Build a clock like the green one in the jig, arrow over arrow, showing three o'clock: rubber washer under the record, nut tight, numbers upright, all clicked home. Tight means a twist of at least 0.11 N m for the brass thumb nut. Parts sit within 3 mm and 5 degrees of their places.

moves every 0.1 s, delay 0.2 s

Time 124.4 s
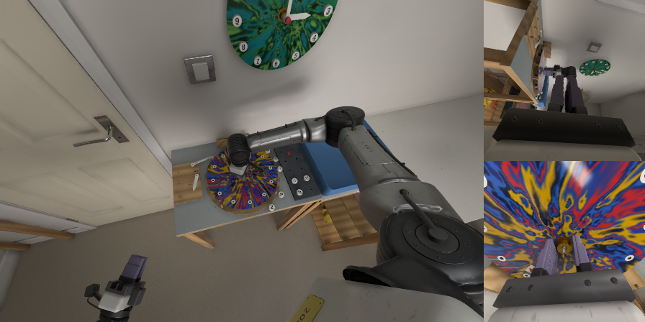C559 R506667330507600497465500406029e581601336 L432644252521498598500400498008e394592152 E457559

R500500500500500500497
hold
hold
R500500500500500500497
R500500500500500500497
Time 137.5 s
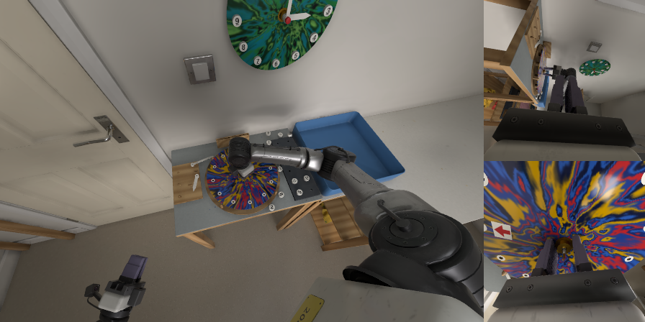C559 R506667330506600505563500422028e584629320 L432644252521498598500400498008e394592152 E457559

R525471513491506512500
R535485518486509519500
R542495522483511524500
R544498523484511526500
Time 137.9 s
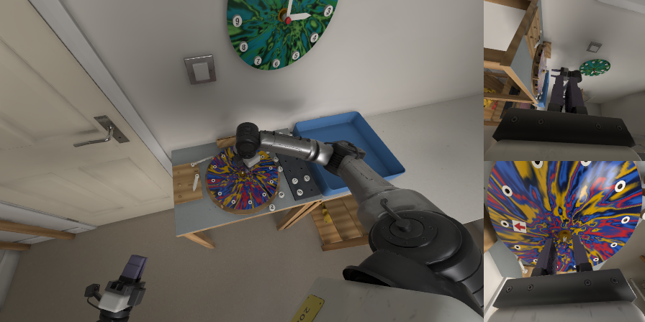C559 R511654333497600498559500419028e592624322 L432644252521498598500400498008e394592152 E457559

R543497524486511527500
R542497525487511527500
R537505523489510524500
R528520518492508519500
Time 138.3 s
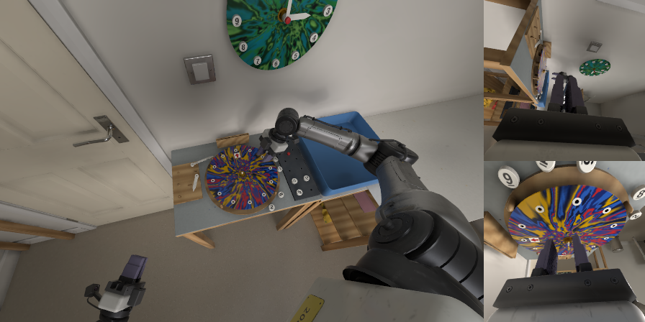C559 R529652342459589479546500411028e620614314 L432644252521498598500400498008e394592152 E457559

R517531510495505512500
R506533503
R501525500
hold
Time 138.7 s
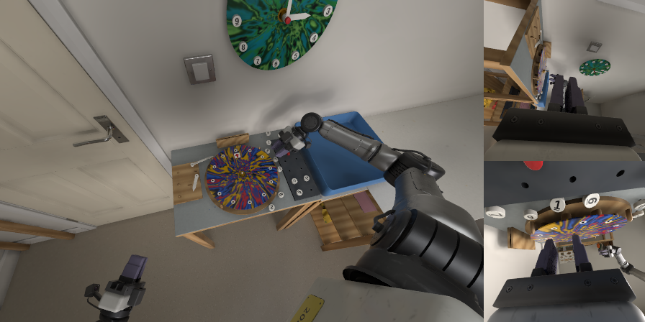C559 R542659350434571475535500406028e629616304 L432644252521498598500400498008e394592152 E457559

R500503500
hold
hold
R500508500499499501500
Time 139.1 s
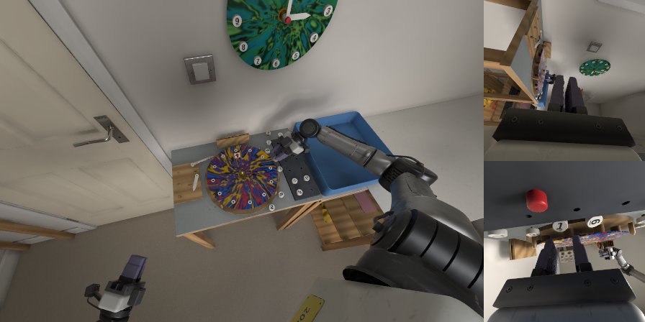C559 R542665350433570475535500406028e627620302 L432644252521498598500400498008e394592152 E457559

R500515500499498502500
R500517500
R500513500
R500507500
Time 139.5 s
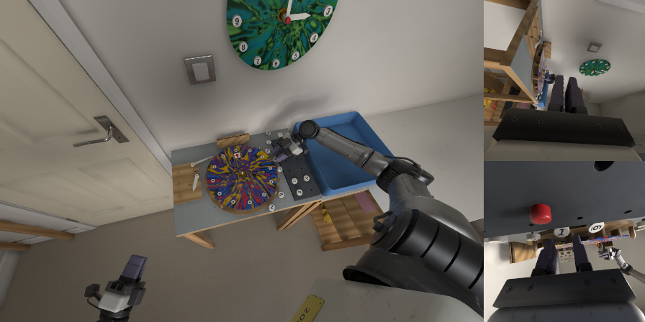C559 R542668350433569474536500407028e626622302 L432644252521498598500400498008e394592152 E457559

hold
hold
R500500500500500500472
hold
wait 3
